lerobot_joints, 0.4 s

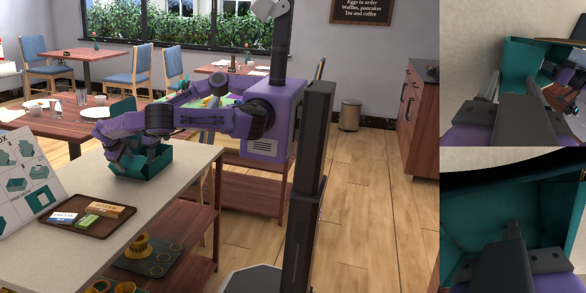R joints 95 -3 48 50 -33 -72 59, 601 -9 15, 1 5 -100, 4 -100 -5, 0. L joints 101 43 57 74 -18 -65 26, 597 193 88, 3 -58 -81, 2 -81 58, 59. Torso joints 716. Base. Camera -261 1392 722, 33 -87 -36, -93 -37 3
{"right_j1.pos": 95.5, "right_j2.pos": -3.3, "right_j3.pos": 47.6, "right_j4.pos": 49.7, "right_j5.pos": -32.9, "right_j6.pos": -71.6, "right_j7.pos": 58.9, "right_grip.pos": 0, "left_j1.pos": 100.5, "left_j2.pos": 42.5, "left_j3.pos": 56.7, "left_j4.pos": 73.8, "left_j5.pos": -18.2, "left_j6.pos": -65.2, "left_j7.pos": 26.4, "left_grip.pos": 63, "t1.pos": 715.9, "forward.pos": 0.0, "left.pos": 0.0, "turn_left.pos": 0.0}

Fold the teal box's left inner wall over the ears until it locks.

{"right_j1.pos": 94.4, "right_j2.pos": -3.7, "right_j3.pos": 47.6, "right_j4.pos": 48.1, "right_j5.pos": -32.8, "right_j6.pos": -71.9, "right_j7.pos": 58.2, "right_grip.pos": 0, "left_j1.pos": 106.3, "left_j2.pos": 29.7, "left_j3.pos": 50.0, "left_j4.pos": 74.2, "left_j5.pos": -27.1, "left_j6.pos": -62.8, "left_j7.pos": 41.7, "left_grip.pos": 55, "t1.pos": 714.0, "forward.pos": 0.0, "left.pos": 0.0, "turn_left.pos": 0.1}
